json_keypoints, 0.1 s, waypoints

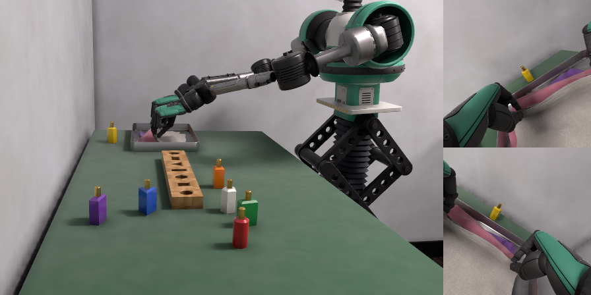R 670 -242 41, 27 11 -96, 96 1 27, 0, tips 14 35 125, 18 46 124, 6 45 63, -10 43 56, -22 42 51. L 672 -46 46, 29 -10 -95, -96 -1 -29, 0, tips 16 -42 122, 17 -57 124, 7 -45 63, -10 -43 56, -22 -42 51. Base. Camera 722 1410 370, -18 -95 -24, -98 17 5
{"right": {"points": [637.9, -255.3, 156.2, 660.2, -241.7, 38.6, 679.5, -241.5, 44.0], "thumb": [13.7, 35.4, 124.9], "index": [17.5, 45.9, 123.8], "middle": [6.4, 45.0, 62.8], "ring": [-10.1, 42.6, 56.1], "little": [-22.0, 41.8, 51.1]}, "left": {"points": [637.6, -34.2, 160.8, 662.3, -46.1, 43.6, 681.5, -45.9, 49.3], "thumb": [15.7, -42.4, 122.2], "index": [16.5, -56.6, 123.9], "middle": [6.7, -45.0, 62.7], "ring": [-10.1, -42.9, 55.7], "little": [-22.1, -41.7, 51.0]}, "base": [0.0, 0.0, 0.000]}

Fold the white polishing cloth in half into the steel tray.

{"right": {"points": [637.2, -256.0, 156.6, 650.9, -242.4, 36.7, 687.3, -242.1, 46.9], "thumb": [15.9, 23.7, 123.9], "index": [15.1, 71.7, 124.4], "middle": [6.5, 45.0, 70.8], "ring": [-10.0, 40.4, 62.0], "little": [-21.2, 39.8, 55.6]}, "left": {"points": [638.9, -34.2, 161.6, 653.4, -46.1, 41.6, 689.2, -45.8, 51.7], "thumb": [14.9, -22.6, 124.4], "index": [15.0, -69.5, 125.7], "middle": [6.7, -43.8, 73.2], "ring": [-10.0, -40.5, 62.7], "little": [-21.3, -39.1, 58.5]}, "base": [0.1, -0.6, 0.000]}
